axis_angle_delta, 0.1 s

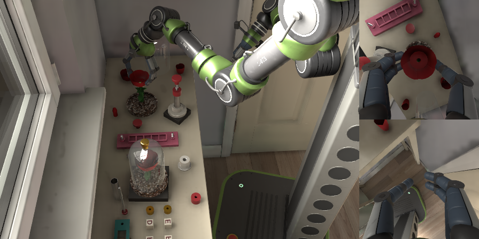R 261 -335 830, 42 -13 -90, -30 -95 0, 22, tips 0 -20 145, 12 19 147, -12 19 147. L 565 -75 885, 7 30 -95, 97 -23 0, 55, tips 0 36 145, 12 -37 146, -12 -35 147. Base. Camera 181 893 1795, 16 -65 -74, -97 -24 -1

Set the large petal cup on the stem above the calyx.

right position: 0.0 0.0 0.0; gripper: 2.3; thumb: 0.0 0.0 0.0; index: 0.0 0.0 0.0; middle: 0.0 0.0 0.0
left position: 0.0 0.0 -0.3; gripper: 4.1; thumb: 0.0 -0.9 -0.1; index: 0.0 0.7 -0.1; middle: 0.0 0.7 -0.1
base: 0.0 0.0 0.0
